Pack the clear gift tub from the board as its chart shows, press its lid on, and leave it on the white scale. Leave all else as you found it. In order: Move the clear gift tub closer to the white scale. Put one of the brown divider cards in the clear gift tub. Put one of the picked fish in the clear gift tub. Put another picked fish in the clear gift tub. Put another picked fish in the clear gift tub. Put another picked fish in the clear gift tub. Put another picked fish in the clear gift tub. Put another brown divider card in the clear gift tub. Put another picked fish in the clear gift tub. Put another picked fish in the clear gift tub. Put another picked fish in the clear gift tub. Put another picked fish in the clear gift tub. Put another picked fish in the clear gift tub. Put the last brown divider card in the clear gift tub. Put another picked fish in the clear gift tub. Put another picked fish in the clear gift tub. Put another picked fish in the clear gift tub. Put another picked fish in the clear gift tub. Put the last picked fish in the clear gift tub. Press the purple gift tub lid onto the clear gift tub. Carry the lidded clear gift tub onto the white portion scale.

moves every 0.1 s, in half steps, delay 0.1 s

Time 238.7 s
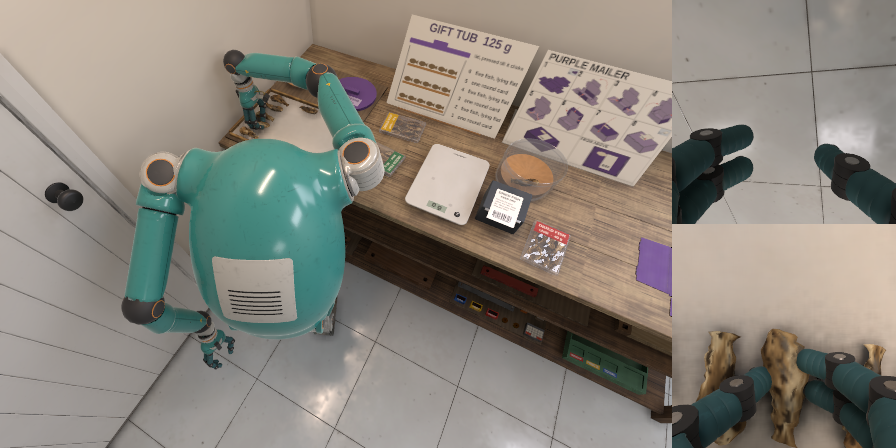C560 R425722490512599494464499407017t500484646i512516647m488521647e486662463 L388835304511595470564516575039t500529646i512472646m488472646e376706313

Rt500511496i500492497m500493497
R502498502t500511496i500491497m500492497
R502476502
R506448500m500493498
R529438492500492500500
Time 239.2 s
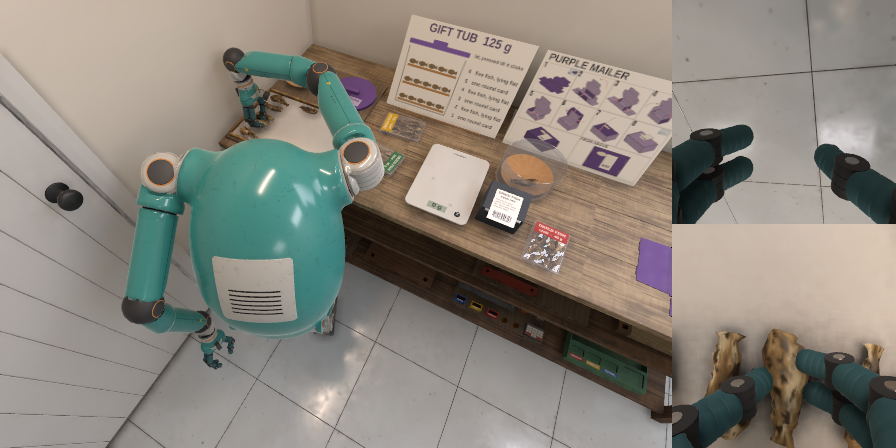C560 R425720490513599494463500407015t500485646i512515647m488520646e486661463 L388835304511595470564517575039t500529646i512472646m488472646e376706313

R561444484500484500500
R593462477498478500500
R614480470498474500500
R624490465498472500500e634486500
R624490465498470500500
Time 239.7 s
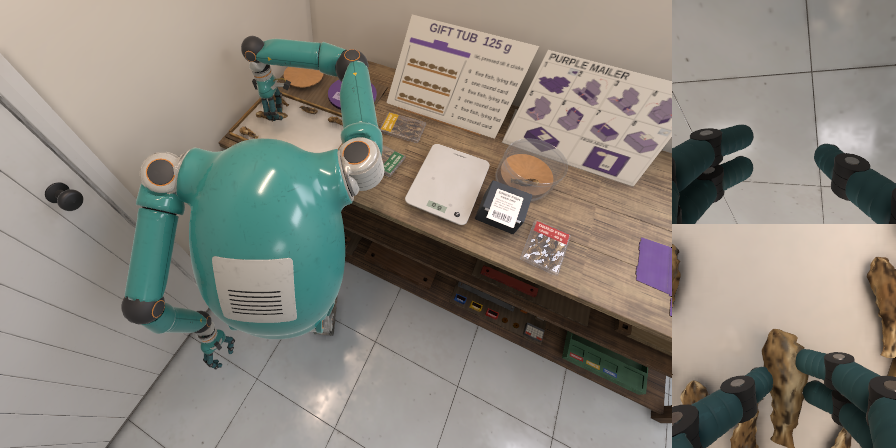C560 R447708485513599498481500402015t500485646i512515647m488520647e508654467 L388835304511595470564516575039t500529646i512472646m488472646e376706313

R624490465496470498500
R626490465496470498500
R624490467496470498500
R624490467498470498500
R622490467498470498500
